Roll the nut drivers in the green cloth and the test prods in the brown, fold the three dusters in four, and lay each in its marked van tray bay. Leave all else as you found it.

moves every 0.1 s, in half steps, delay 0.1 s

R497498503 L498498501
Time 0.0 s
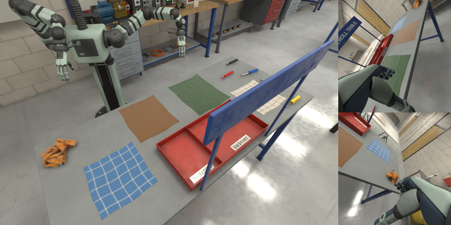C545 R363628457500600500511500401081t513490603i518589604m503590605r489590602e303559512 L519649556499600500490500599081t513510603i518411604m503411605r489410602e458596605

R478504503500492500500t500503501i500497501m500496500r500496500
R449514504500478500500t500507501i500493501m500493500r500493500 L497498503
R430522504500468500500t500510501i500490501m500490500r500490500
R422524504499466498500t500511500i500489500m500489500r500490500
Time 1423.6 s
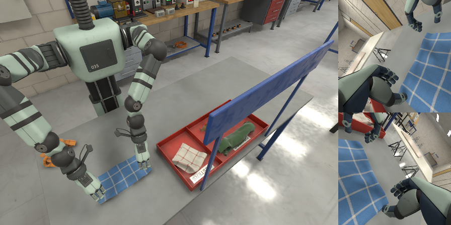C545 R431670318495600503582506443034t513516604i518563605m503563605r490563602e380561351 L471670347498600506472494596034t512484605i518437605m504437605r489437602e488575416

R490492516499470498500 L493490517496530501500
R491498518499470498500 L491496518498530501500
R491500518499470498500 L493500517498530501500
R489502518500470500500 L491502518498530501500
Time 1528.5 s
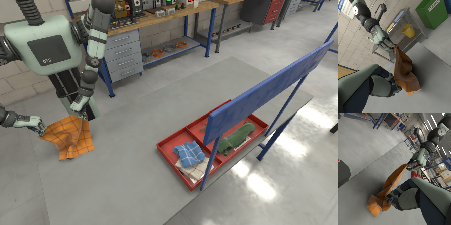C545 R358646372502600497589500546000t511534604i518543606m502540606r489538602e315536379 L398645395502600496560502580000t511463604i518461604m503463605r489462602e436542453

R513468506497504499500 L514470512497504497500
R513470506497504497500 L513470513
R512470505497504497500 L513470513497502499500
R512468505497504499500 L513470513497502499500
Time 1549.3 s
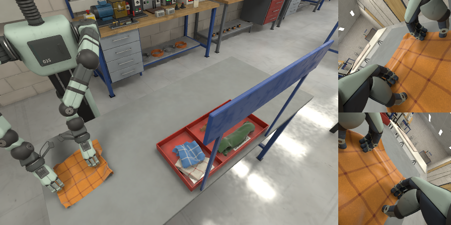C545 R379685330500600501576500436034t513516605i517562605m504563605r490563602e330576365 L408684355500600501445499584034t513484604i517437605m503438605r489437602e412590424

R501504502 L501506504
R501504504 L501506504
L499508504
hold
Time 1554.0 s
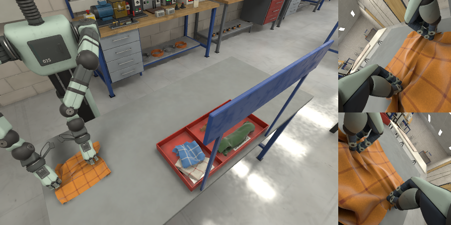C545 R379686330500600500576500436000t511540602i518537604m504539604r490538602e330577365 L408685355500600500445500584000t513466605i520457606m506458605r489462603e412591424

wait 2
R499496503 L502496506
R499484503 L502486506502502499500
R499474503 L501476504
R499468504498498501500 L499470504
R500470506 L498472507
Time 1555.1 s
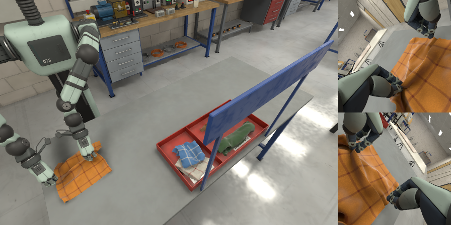C545 R379677330500600500577500436000t511540602i517538604m503540605r490540602e328568366 L408677356500600501446499584000t513466605i520457606m506458605r489462603e414583425

R501478504t504515493i499492496m501495497 L504478505
R501484504t503506497i500496499m500498499 L502486506
Rt502497500i502501500m500500501
Rt502497500i503502501
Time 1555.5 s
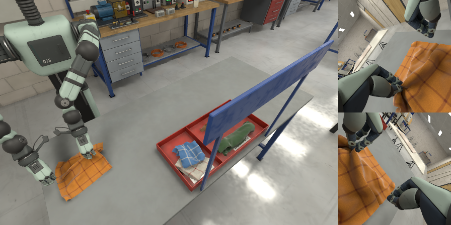C545 R379673330500600500577500436000t510541602i516539604m503542605r490542602e328566367 L409673356500600501446499584000t513466605i520457606m506458605r489462603e415580425

Rt501497500
hold
Ri500501500m499501500
hold
Rt500499500
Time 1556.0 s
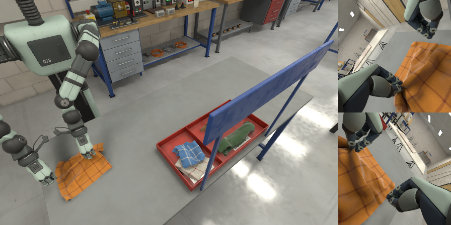C545 R379673330500600500577500436000t511538602i519540605m503541606r490542602e328566367 L408673356500600501446499584000t513466605i520457606m506458605r489462603e415580425

R501498504t500498500i501502501
L501498502
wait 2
Rm501500500
Rt499497501i500501500m501502500r500502500
Rt499489502i501509502m500510501r500507500
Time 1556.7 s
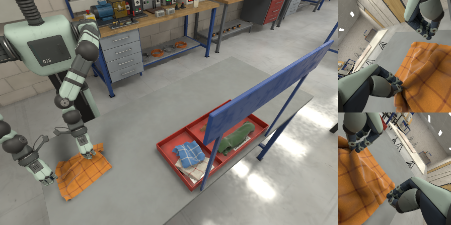C545 R379673330500600500577500436000t511537601i520542605m503542606r490542602e328565367 L408673356500600501446499584000t513466605i520457606m506458605r489462603e415580425

Rt499479502i500520502m499517501r500517501
Rt500478502i500521502m500521500r500518500
Ri499518500m501515499
Rt501493500i499511498m501508499r500508499
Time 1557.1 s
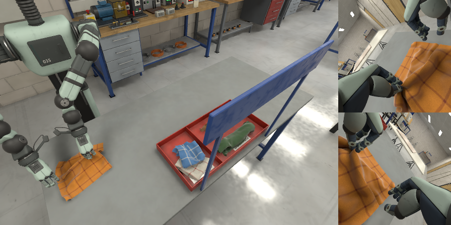C545 R379673330500600500577500436028t510518604i520556608m502560606r490559603e328566367 L408673356500600501446499584000t513466605i520457606m506458605r489462603e415580425

Rt501498500i499508498r500505499
Rt501500500i499503498r500503500
Rt501500500
hold
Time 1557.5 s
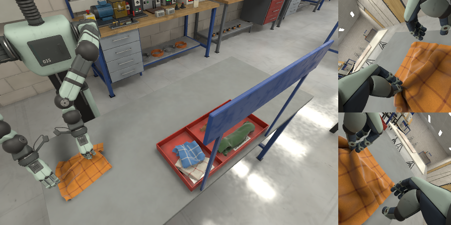C545 R379673330500600500577500436039t511514604i518565606m503565605r490565602e328566367 L408673356500600501446499584000t513466605i520457606m506458605r489462603e415580425

hold
Rt501500501m500499500
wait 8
R503510510
R505522515500502500500
R507526517498504501500
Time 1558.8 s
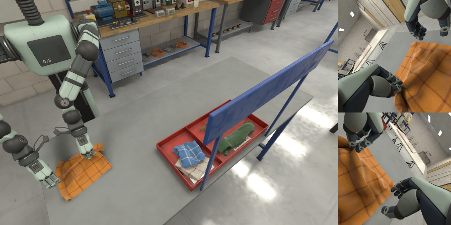C545 R379674330500600500577500436038t512514605i518565606m503564605r490565602e328566367 L408673356500600501446499584000t513466605i520457606m506458605r489462603e415580425

R507528515
R506532511
R502536506
R499524503
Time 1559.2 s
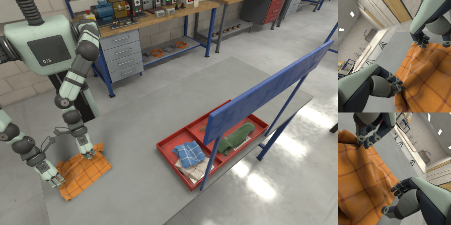C545 R381682333499600500576500435038t512514605i518565606m503564605r490565602e332573366 L409673356500600501446499584000t513466605i520457606m506458605r489462603e415580425

R499508503
hold
hold
R501498504
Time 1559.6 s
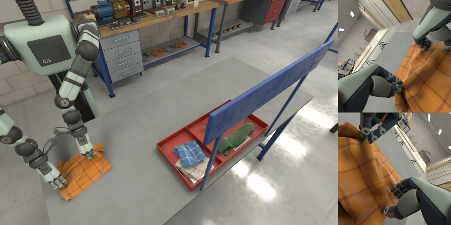C545 R381684333499600500576500435038t512514605i518565606m503564605r490565602e332574366 L408673356500600501446499584000t513466605i520457606m506458605r489462603e415580425

R501500502
R501504502
R501504502
R501504504
R499504504
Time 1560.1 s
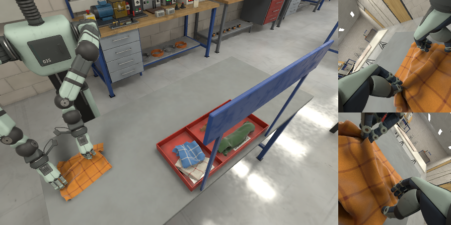C545 R381685333499600500576500435038t512514605i518565606m503564605r490565602e332575366 L408673356500600501446499584000t513466605i520457606m506458605r489462603e415580425

hold
R499504503t501501500i499500500m501501500
hold
hold
hold
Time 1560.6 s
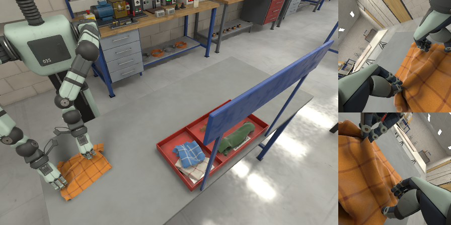C545 R381686333500600499576500435037t513514604i517564605m504564605r490565602e332576366 L408673356500600501446499584000t513466605i520457606m506458605r489462603e415581425

Rt502501499m500501500
Ri500500499
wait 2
R499504504
R499504504499500498500i500500501
R497504505499500496500m499501501
R497504505497500497500t500501501
Rt500500501
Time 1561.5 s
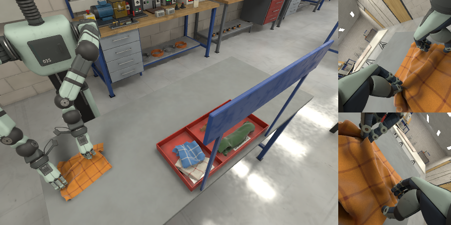C545 R381685333502600499576498435038t513514604i517565605m503565605r490565602e332576366 L408673356500600501446499584000t513466605i520457606m506458605r489462603e415581425

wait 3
Rm501499500
hold
hold
R499506503501500502500
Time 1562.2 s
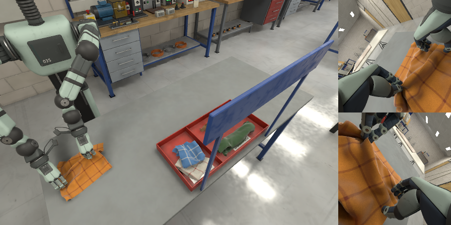C545 R381685333502600498576497435038t513514604i517564606m504565606r490565602e332576366 L408673356500600501446499584000t513466605i520457606m506458605r489462603e415581425

R499504503503500503500
hold
hold
Rm499500500
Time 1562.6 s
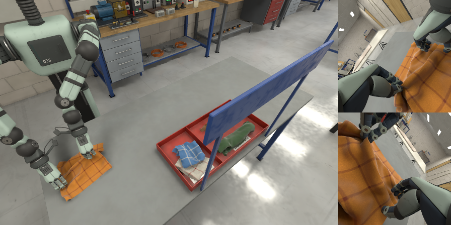C545 R381685333500600499576499435038t513514605i517564606m504564605r490565602e332576366 L408673356500600501446499584000t513466605i520457606m506458605r489462603e415581425

hold
R497506503
Rm500501500
R497504503501500502500
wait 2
Rt500503500i500496500m500497500r500496500
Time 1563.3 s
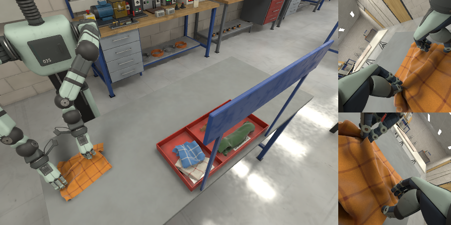C545 R381685333500600500576500435038t513514605i517564606m503565605r490565602e332576366 L409673356500600501446499584000t513466605i520457606m506458605r489462603e415581425

Rt500505500i500494500m500495500r500495500
Rr500495500
R499506504t500505500i500494500m500495500r500494500
Rt500505500i500494500m500495500r500494500
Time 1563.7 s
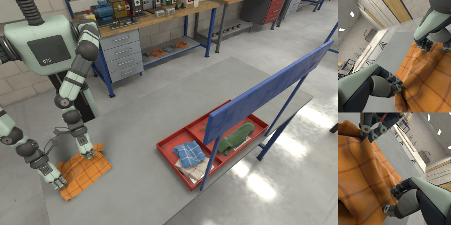C545 R381685333500600499576500435030t513517605i517559606m503560605r490560602e332576366 L408673356500600501446499584000t513466605i520457606m506458605r489462603e415581425

Rt500505500i500494500m500495500r500494500
R497504503t500505500i500494500m500495500r500494500
Rt500505500i500494500m500495500r500494500
Rt500506500i500494500m500495500r500494500
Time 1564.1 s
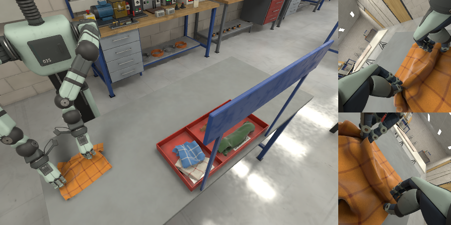C545 R381685333500600500576500435018t512522605i517552606m503553605r490552603e332576366 L408673356500600501446499584000t513466605i520457606m506458605r489462603e415581425

Rt500506500i500493500m500495500r500494500
Rt500506500i500493500m500495500r500494500
Rt500506500i500493499m500495500r500494500
Rt500506500i500492498m500495500r500494499
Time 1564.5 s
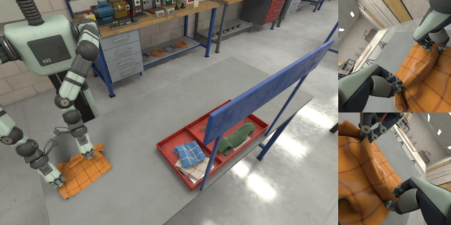C545 R381685333500600499576500435007t512527605i517546606m503548605r490545603e332576366 L408673356500600501446499584000t513466605i520457606m506458605r489462603e415581425

Rt500507500m500495500r500494499
Rt500508500m500495500
Rt500503499m500494500
Rt501506498i500497499m500497499
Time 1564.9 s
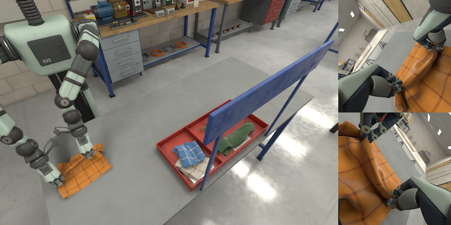C545 R381685333500600499576500435001t512529606i518543606m503544606r489539602e332576366 L408673356500600501446499584000t513466605i520457606m506458605r489462603e415581425

Rt502519494i499491496m501495497
Rt503530488i498485493m501493495
R497504505t504537483i498481491m501491495
hold
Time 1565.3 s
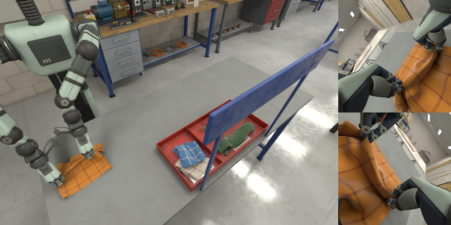C545 R381685333500600500576500435001t513530606i518543606m503544606r489539602e332576366 L408673356500600501446499584000t513466605i520457606m506458605r489462603e415581425

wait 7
Rr500499500
hold
hold
R497506503
hold
hold
R499504503
hold
hold
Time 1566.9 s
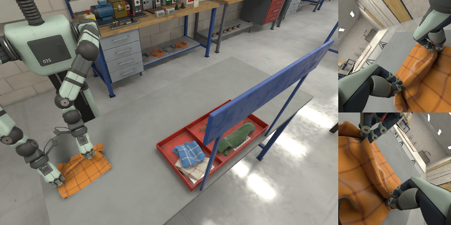C545 R381685333500600500576500435000t512530606i518542605m503544606r489539602e332575366 L408673356500600501446499584000t513466605i520457606m506458605r489462603e415581425

R497496503
R497488503
R499480503
R501476504
R499476503
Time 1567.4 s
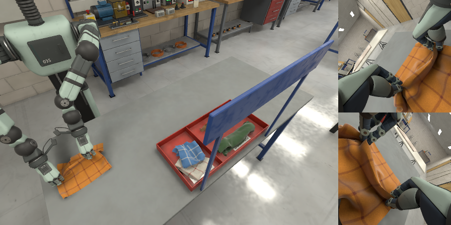C545 R381683333500600500576500435000t512530606i518542606m503544606r489539602e331572366 L408673356500600501446499584000t513466605i520457606m506458605r489462603e415580425

R496474501
R496474501502500499500
R498474501502498499500
R498474501500498500500
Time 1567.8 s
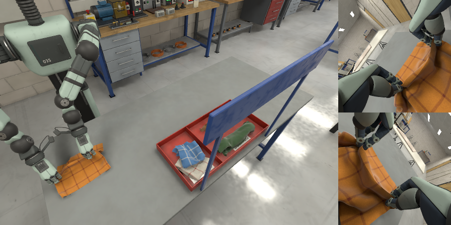C545 R380678333500600500576500435000t512530606i518542606m503544606r489539602e330569367 L409673356500600501446499584000t513466605i520457606m506458605r489462603e415580425

R496476501
R496484501
hold
hold
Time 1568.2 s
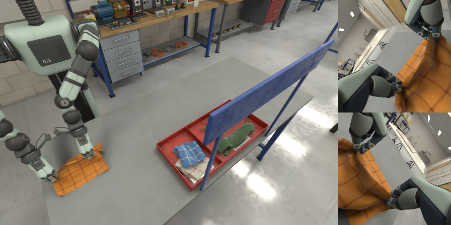C545 R380674332500600500576500435000t512530606i518542606m503544606r489539602e329565367 L408673356500600501446499584000t513466605i520457606m506458605r489462603e415580425

hold
R502484506 L500482506
R501466508 L501466508
R499458509 L501458508497502499500
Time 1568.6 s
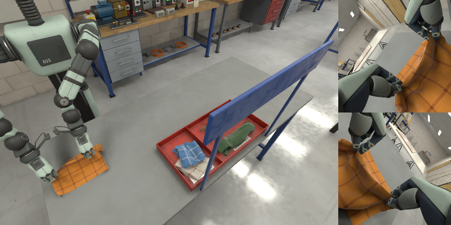C545 R380672332500600500576500435000t512530606i518542606m503544606r489539602e329564367 L408671356500600501446499584000t513466605i520457606m506458605r489462603e415579425

R499460509500502500500 L501460508
R498458507 L502460508
R500458506 L503462510
R501460515 L503462516500502500500
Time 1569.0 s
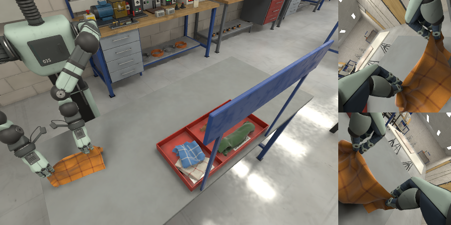C545 R379662334500600500576500435000t512530606i518542606m503544606r489539602e326555370 L409662357501600500447500585000t513466605i520457606m506458605r489462603e417571427

R502460527500502500500 L504460524500504500500
R504460530 L507460527
R504460530 L507460529500502500500
R504460530500502500500 L505460528500504500500
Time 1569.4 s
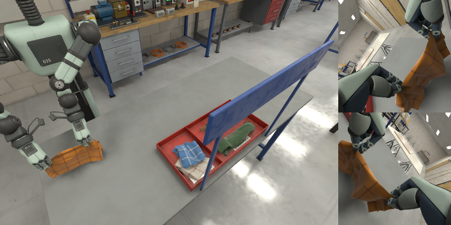C545 R380654338500600500575500434000t512530606i518542606m503544606r489539602e325549373 L410654362501600500448501586000t513466605i520457606m506458605r489462603e420565430

R504464530 L505464528
R507476540500502500500 L510476537501502502500e528480522
R510488549 L513488546501504502500e536486526
R513492555500502500500 L515494552500504500500e534486527
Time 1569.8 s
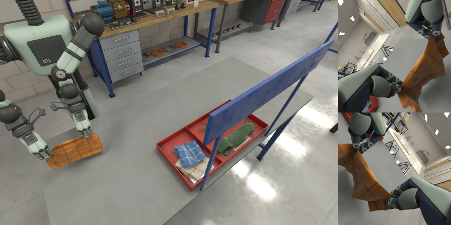C545 R381648347500600500574500433000t512530606i518542606m503544606r489539602e326541378 L411648370500600500451500587000t513466605i520457606m506458605r489462603e427557436

R514494556500504500500 L515494554e530486526
R512494555 L515494552500502500500
R512494555500502500500 L515494552
R513494555500502500500 L513494553500504500500
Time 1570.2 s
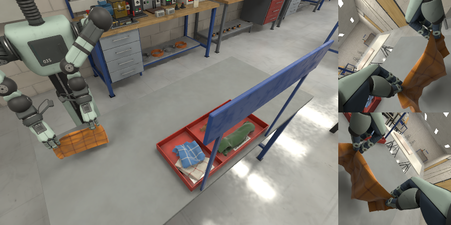C545 R384647359500600500573500431000t512530606i518542606m503544606r489539602e331538383 L415647381500600500452500588000t513466605i520457606m506458605r489462603e433553443

R511494553500504500500 L512494551
R511494553 L515494552502502499500
R510494551500502500500 L514494548502502499500
R506496532 L508496531500502500500
